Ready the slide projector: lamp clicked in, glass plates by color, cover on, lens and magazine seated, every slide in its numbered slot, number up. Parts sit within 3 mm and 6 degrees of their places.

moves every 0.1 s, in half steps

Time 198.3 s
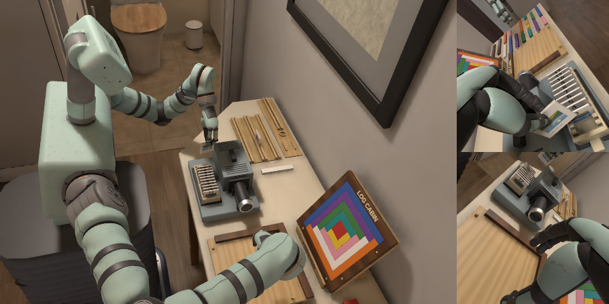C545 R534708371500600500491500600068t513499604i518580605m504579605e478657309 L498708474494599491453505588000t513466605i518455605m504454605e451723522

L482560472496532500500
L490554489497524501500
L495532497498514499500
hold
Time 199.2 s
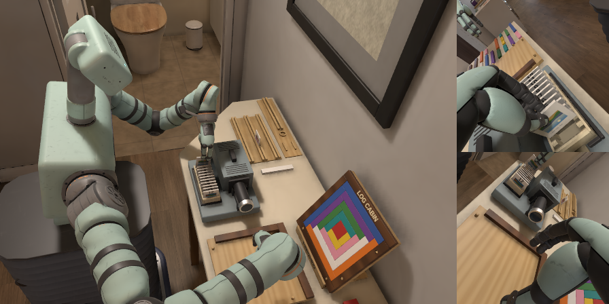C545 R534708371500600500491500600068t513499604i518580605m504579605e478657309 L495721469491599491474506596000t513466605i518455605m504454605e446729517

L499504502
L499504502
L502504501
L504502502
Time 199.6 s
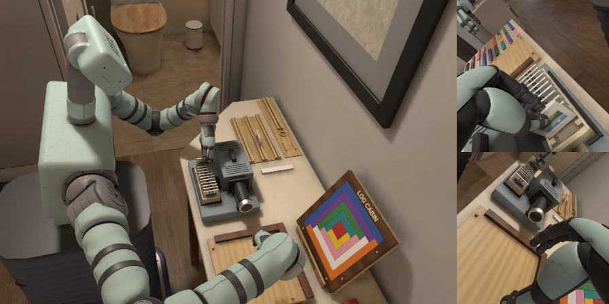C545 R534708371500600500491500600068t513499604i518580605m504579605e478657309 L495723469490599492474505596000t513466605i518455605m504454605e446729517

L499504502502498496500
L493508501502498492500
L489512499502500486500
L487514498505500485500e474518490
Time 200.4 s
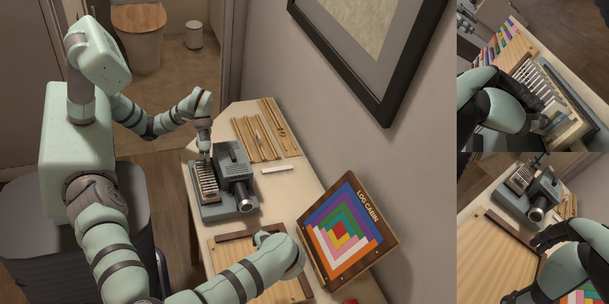C545 R534708371500600500491500600068t513499604i518580605m504579605e478657309 L494727469501600494474506596000t513466605i518455605m504454605e441733515

Lt501494498i500504498m500502499
L497496501t500498500i500502500m500501500
Lt500501500i500499500m500499500
L497496501t500501500i500499500
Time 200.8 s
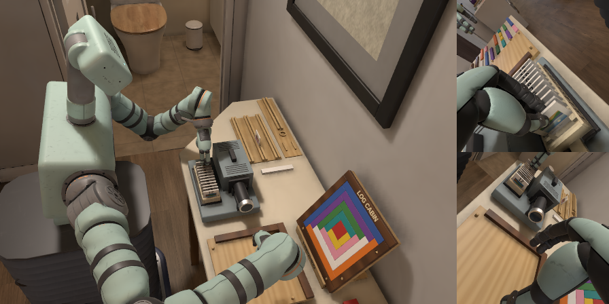C545 R534708371500600500491500600068t513499604i518580605m504579605e478657309 L494727469501600494474506596001t513468605i518454606m504454606e441733515

Lt500502500i500498500m500498500
L499492502t500502500i500497500m500497500
L501472503500490500500t500506500i500494500m500494500
L506450507502478501500t500509500i500490500m500491500
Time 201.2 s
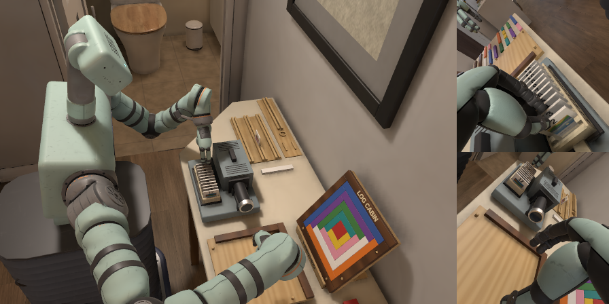C545 R534708371500600500491500600068t513499604i518580605m504579605e478657309 L495723469501600495468505595009t513471605i518450606m504449605e442732516

L518442522501470503500e530466530
L528448533499466502500i500495500e528468524
L532464535500466500500e516480517
L531482532500466500500e509490509
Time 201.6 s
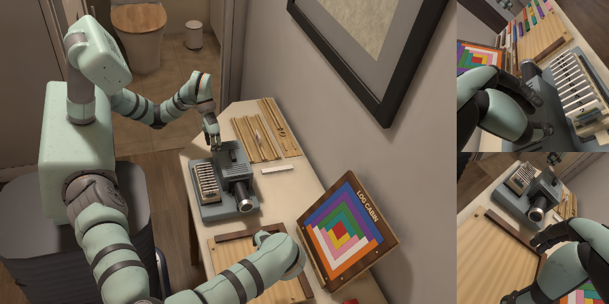C545 R534708371500600500491500600068t513499604i518580605m504579605e478657309 L501714475501600495446504584021t513478605i518443606m504443605e448725522

L538492540500464500500e505496503
L549496552502464501500e508496497
L554496559502464501500e510494494
L556498560503464499500e513496491
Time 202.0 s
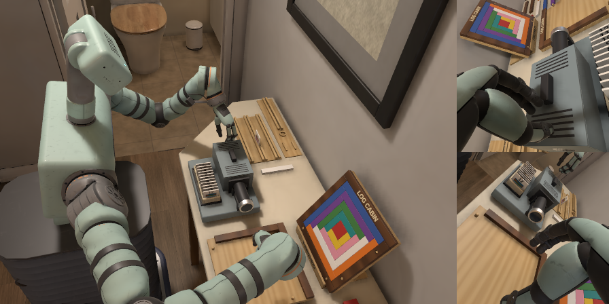C545 R534708371500600500491500600068t513499604i518580605m504579605e478657309 L512713487501600496425503566021t513478605i518443606m504443605e450723523

L555500557503464499500e516496490
L555498557503464499500e519492489
L557496558503464499500e521490488
L555498557502464501500e524488487
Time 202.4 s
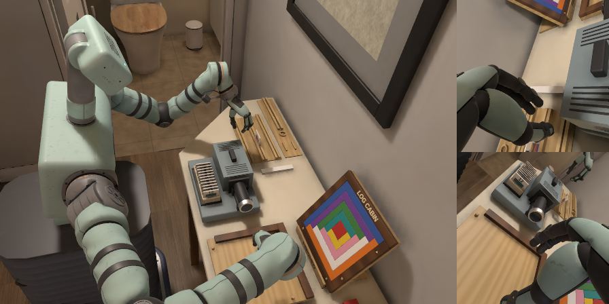C545 R534708371500600500491500600068t513499604i518580605m504579605e478657309 L525713499501600497410502543021t513478605i518443606m504443605e453721521

L550500553502464501500
L546502548503464499500
L538504542503464499500
L530508534503464499500
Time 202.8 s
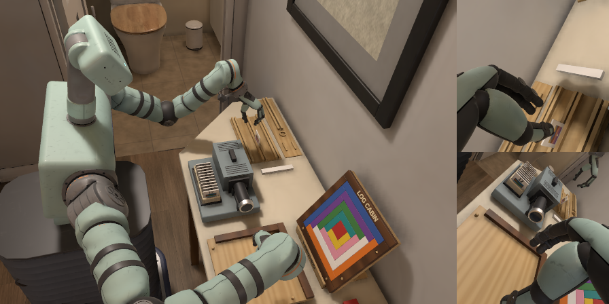C545 R534708371500600500491500600068t513499604i518580605m504579605e477657309 L534714508500600498402501521021t513478605i518443606m504443605e457719520

L531520532503464499500
L535534534503464499500
L529552532503464499500
L521564525502466501500
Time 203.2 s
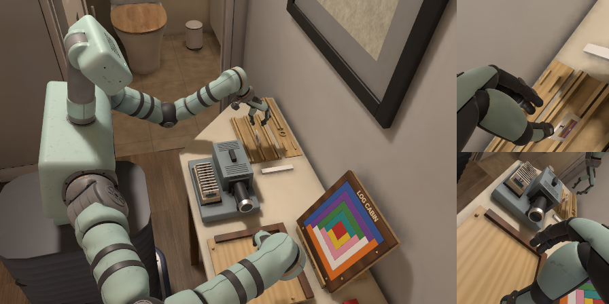C545 R534708371500600500491500600068t513499604i518580605m504579605e477657309 L542724516500600499401500490021t513478605i518443606m504443605e458719518

L511564514502468501500
L504554506503474499500
L499532502503486499500
hold
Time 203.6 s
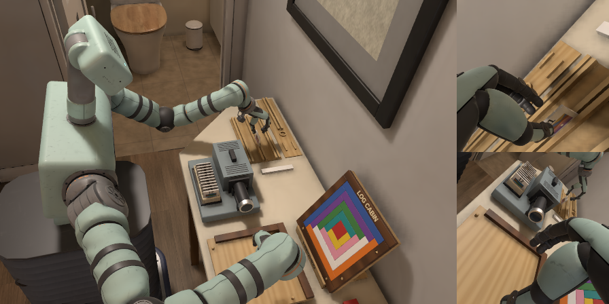C545 R534708371500600500491500600068t513499604i518580605m504579605e477657309 L544733517500600500403500475021t513478605i518443606m504443605e455723516

hold
L497498501
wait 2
L497508501t500493500i500507500m500505500
L497516501
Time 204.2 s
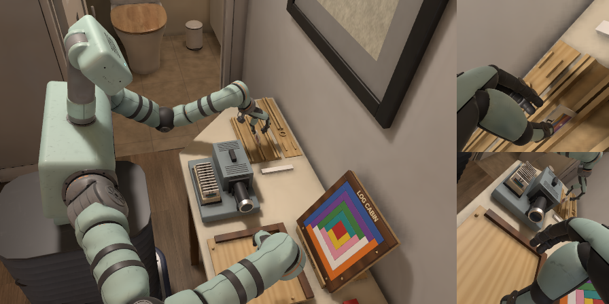C545 R534708371500600500491500600068t513499604i518580605m504579605e477657309 L544735517500600500403500475020t513477605i518444606m504444606e455723516

L497514501i500507500m500506500
L497506501498500499500t500494500i500507500m500506500
L497502501t500494500i500507500m500506500
Lt500494499i500507499m500506499
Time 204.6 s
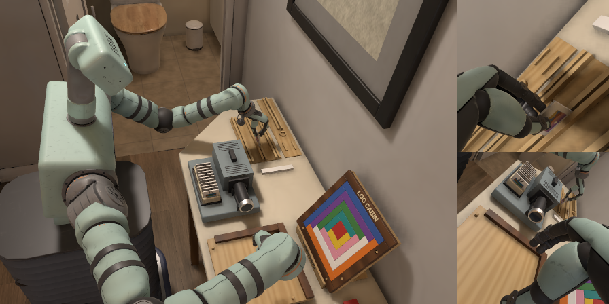C545 R534708371500600500491500600068t513499604i518580605m504579605e477657309 L544737517500600500403500475004t513469605i518453606m504451606e454724516

Lt500494499m500506499
Lt500497499m500501500
Lt501493497i499506498m500501499
L497492501t501489496i499507497
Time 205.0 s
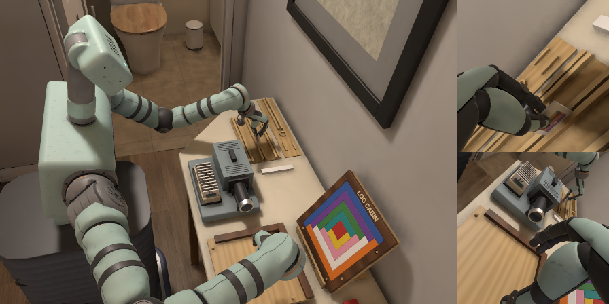C545 R534708371500600500491500600068t513499604i518580605m504579605e477657309 L544737517500600500403500475000t513468605i518455606m504454605e454724516

L497464501m500502499
L497432501500502500500t501491497m500502499
L495418497500514500500
L492416494497526501500i499507498
